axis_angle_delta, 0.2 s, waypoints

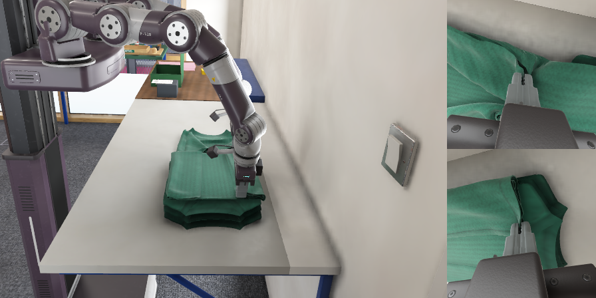R 526 -287 86, 0 28 -96, -1 -96 -28, 2. L 541 74 61, 0 11 -99, 0 -99 -11, 3. Base. Camera 406 -1199 632, 6 91 -41, 100 -5 5

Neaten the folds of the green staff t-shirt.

right position: -0.4 0.0 -0.4; gripper: 0.3
left position: 0.2 -0.1 -0.8; rotation: 0.41 -0.90 -0.14 0.4; gripper: 0.3
base: 0.0 0.0 0.0
